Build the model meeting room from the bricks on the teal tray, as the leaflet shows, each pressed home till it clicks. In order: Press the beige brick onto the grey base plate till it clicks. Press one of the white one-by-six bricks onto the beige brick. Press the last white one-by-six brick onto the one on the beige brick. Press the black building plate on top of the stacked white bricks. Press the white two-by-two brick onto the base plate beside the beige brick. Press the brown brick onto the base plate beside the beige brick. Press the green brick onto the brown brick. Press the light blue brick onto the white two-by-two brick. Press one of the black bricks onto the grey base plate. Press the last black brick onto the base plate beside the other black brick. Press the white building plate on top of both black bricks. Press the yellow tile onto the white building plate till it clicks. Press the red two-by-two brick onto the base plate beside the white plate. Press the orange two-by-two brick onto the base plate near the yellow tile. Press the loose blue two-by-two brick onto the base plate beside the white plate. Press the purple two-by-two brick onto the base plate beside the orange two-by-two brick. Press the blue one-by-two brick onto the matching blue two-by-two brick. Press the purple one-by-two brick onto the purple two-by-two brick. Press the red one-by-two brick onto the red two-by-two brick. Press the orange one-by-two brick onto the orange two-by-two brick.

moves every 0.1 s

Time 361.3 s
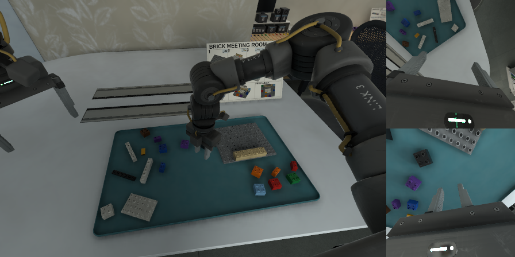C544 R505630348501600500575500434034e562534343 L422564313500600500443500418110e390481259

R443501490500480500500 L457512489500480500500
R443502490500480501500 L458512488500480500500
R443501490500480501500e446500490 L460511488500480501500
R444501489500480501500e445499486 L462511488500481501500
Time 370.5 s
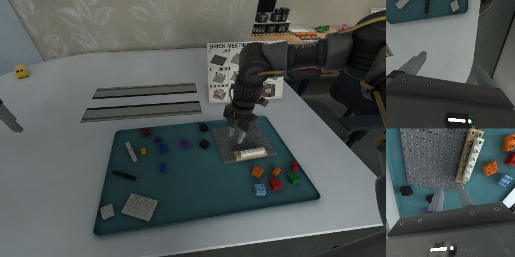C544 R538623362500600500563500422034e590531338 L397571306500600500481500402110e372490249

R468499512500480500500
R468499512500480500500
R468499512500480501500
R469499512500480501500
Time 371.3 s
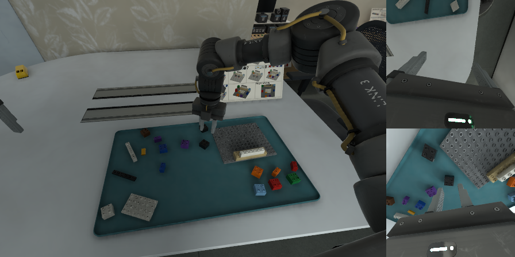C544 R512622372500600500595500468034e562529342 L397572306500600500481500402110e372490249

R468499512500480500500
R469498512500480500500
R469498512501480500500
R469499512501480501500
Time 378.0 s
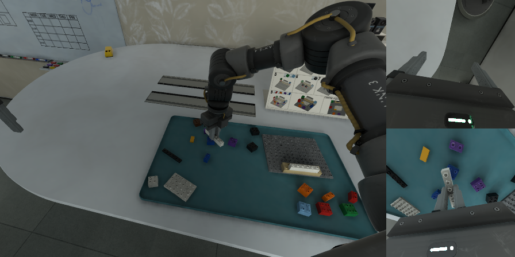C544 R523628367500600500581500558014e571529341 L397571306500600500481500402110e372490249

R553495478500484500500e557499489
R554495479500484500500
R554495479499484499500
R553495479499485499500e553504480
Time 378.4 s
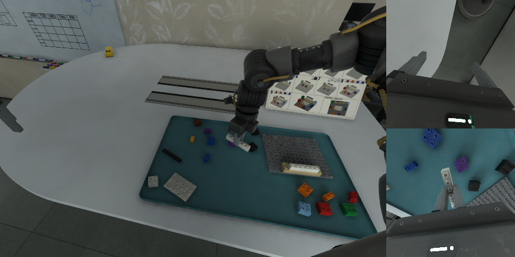C544 R544626359500600500566500575014e594528335 L397571306500600500481500402110e372490249

R552494479500485500500e554507476
R553494478500484500500
R553494479500484500500
R553495478499484499500
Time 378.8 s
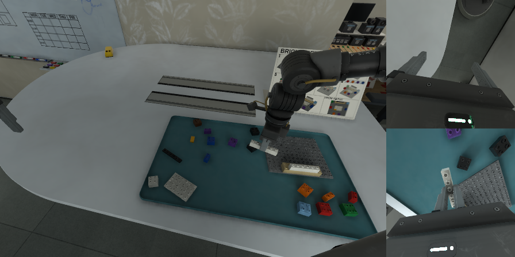C544 R566624350499600501548500588014e616530324 L397571306500600500481500402110e372490249

R553496478499484499500
R552496479500484499500
R551497480500485500500
R547502481500486500500
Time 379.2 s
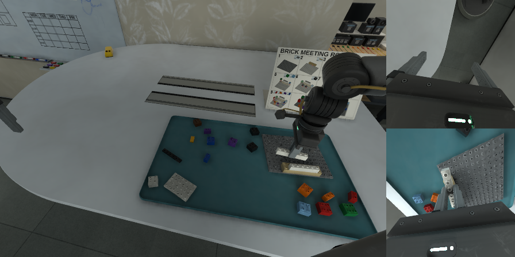C544 R587622342499600501527500596014e634535308 L397571306500600500481500402110e372490249

R541510483499487499500
R527516489499491499500
R512518496500495499500
R502515500e499502501
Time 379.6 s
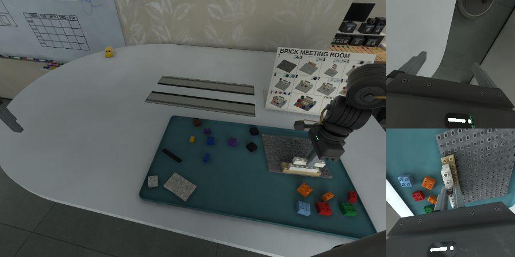C544 R598628337500600500514500599014e641542300 L397571306500600500481500402110e371490249

R499510501
R499504500
hold
hold
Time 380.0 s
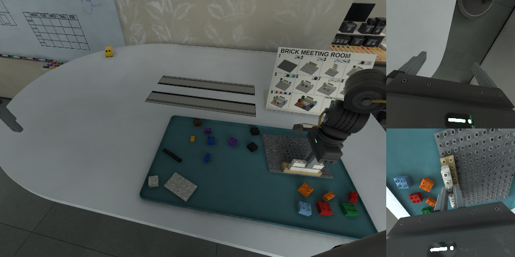C544 R599629337500600501514499599014e642541300 L397571306500600500481500402110e372490249

hold
hold
R499500499
R498498499
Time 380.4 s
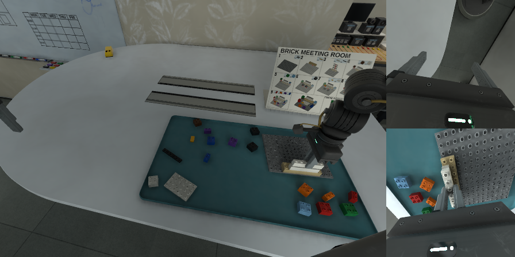C544 R598629337500600500514500599014e641541300 L397571306500600500481500402110e372490249

R498499499
R499500500
R499503499
R500504500
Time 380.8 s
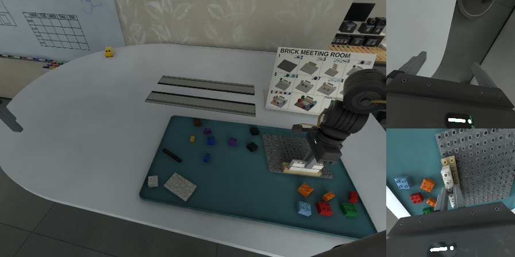C544 R598629337501600501514499599014e641541300 L397571306500600500481500402110e372490249

R500507500
R500510500
R500513500
R501515499
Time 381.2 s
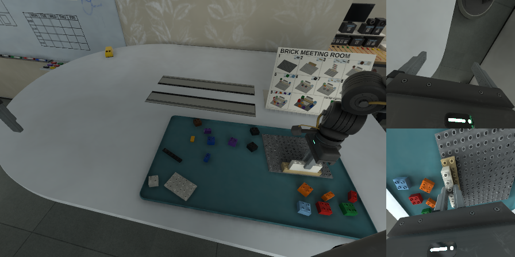C544 R598631338501600501513499599014e641541301 L397571306500600500481500402110e372490249

R500513499499500501500
R501512499
R501508499e501507499
R501503499e502507498
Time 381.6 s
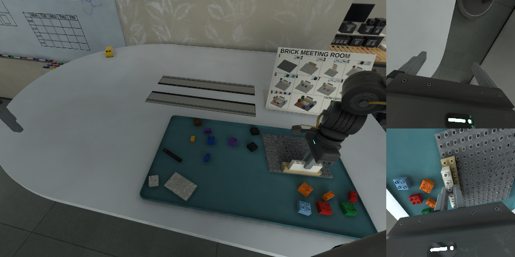C544 R598630337501600501513499599014e642542301 L397571306500600500481500402110e372490249

R501502499
hold
hold
R500502499500500501512
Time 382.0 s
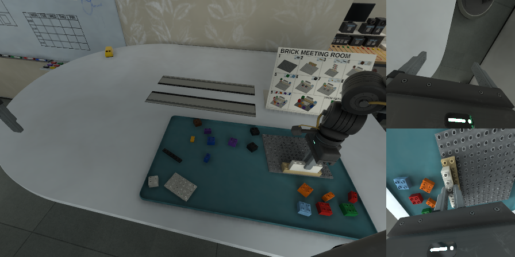C544 R598631337500600500513500599014e642543300 L397571306500600500481500402110e372490249

hold
hold
hold
R500499500
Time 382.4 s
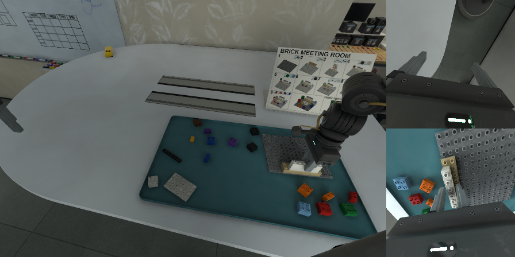C544 R598631337500600500513500599026e641543300 L397571306500600500481500402110e372490249

R500488500500500500500
R498478500500500500508
R488473502500502500500
R477477504500504500500
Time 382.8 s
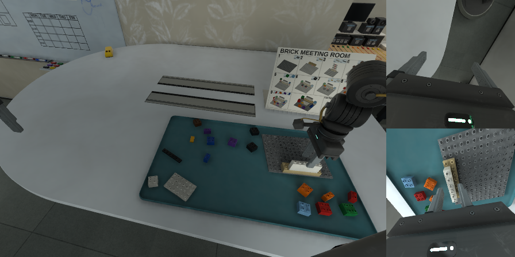C544 R595623337500600500515500599034e641541300 L397571306500600500481500402110e372490249

R461486507500506500500
R448496509500507500500
R441502510499507500500e456480545
R441505510499507500500e453483543
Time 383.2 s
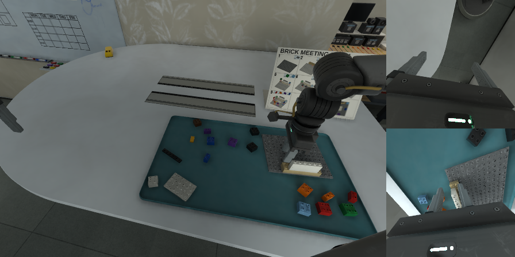C544 R575622341500600500524500597034e629534314 L397571306500600500481500402110e372490249

R441506510500508500500
R441506510500508500500
R441505510500508501500
R442505510500507501500
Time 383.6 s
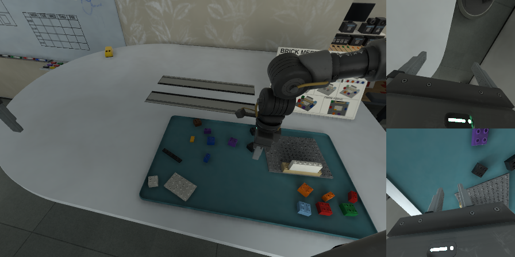C544 R551624345500600499535500594034e608530330 L397571306500600500481500402110e372490249

R442505510501507501500e445497525
R441506510501508500500
R441506510500508500500
R441506510500507501500
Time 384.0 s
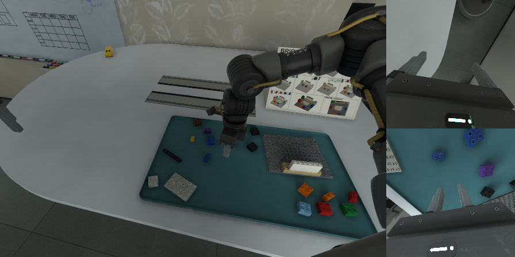C544 R528626349500600499545500589034e585530339 L397571306500600500481500402110e372490249

R442505510500507501500
R442505510501508500500
R442505510501508500500
R441505510501507500500
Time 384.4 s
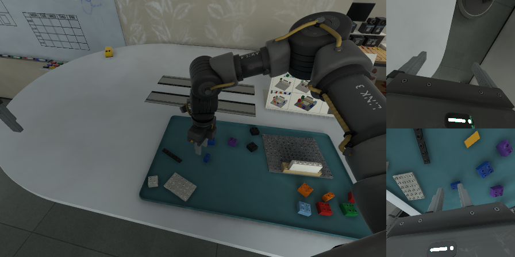C544 R504628353500600500554500584034e562534343 L397571306500600500481500402110e372490249

R441506510500507501500
R444505509500507501500
R454505508501506501500
R466503506501505500500
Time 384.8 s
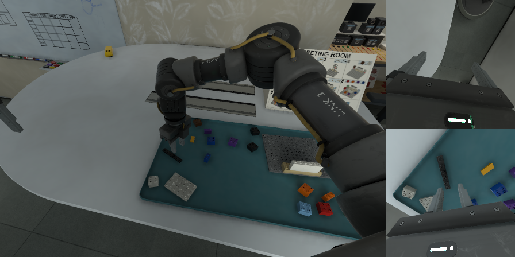C544 R484630356500600500561500579034e541538341 L397571306500600500481500402110e372490249

R479502504
R488501503
R495500502
hold
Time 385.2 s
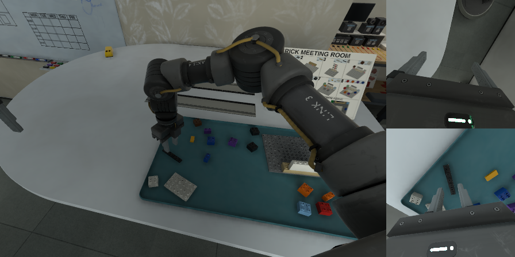C544 R479631357500600500563500578034e533539339 L397571306500600500481500402110e372490249

hold
R498510500e498504500
R496520500e495511500
R496527500500499500500e494515500
R498526500e495516500
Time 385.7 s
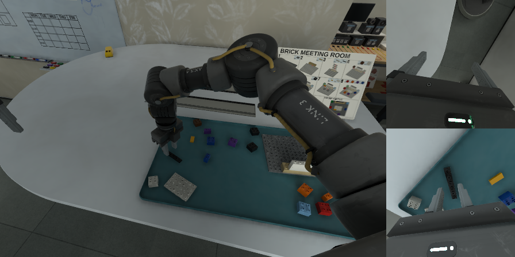C544 R478637358500600500562500578034e531543339 L397571306500600500481500402110e372490249

R499521500e496514500
R500513500
R500506500
hold
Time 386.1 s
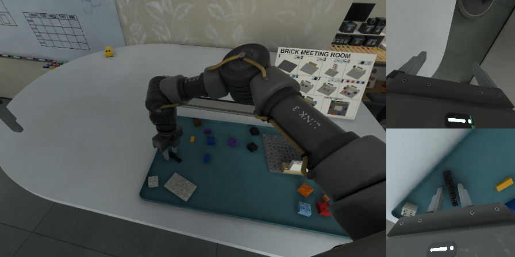C544 R477643357500600500562500578034e530547339 L397571306500600500481500402110e372490249

hold
R500500500500500500466
hold
hold
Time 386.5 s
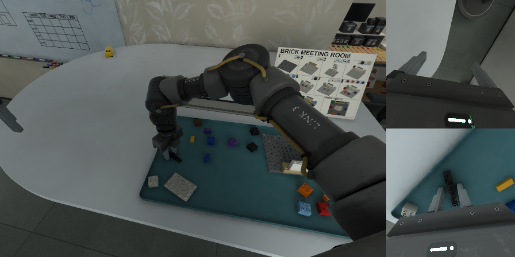C544 R477643358500600500562500578025e530547339 L397571306500600500481500402110e372490249

hold
hold
hold
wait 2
R501489500
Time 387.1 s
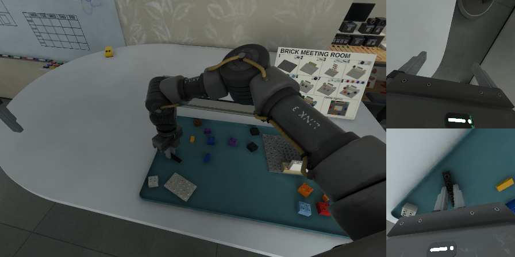C544 R477643358500600500562500578015e530547339 L397571306500600500481500402110e372490249

R504478499500499500500
R516472497500497500500
R531475494500495500500
R545480493500494500500
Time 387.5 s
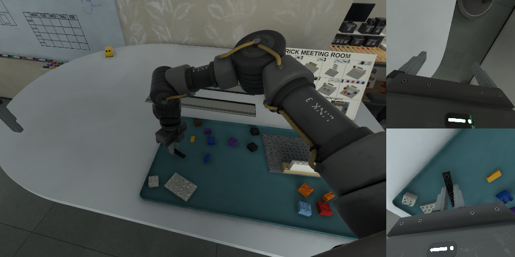C544 R483634357500600501559500581015e538540341 L397571306500600500481500402110e372490249

R554486492499493500500
R558491491499493500500
R558492490499493500500
R557493489500493500500
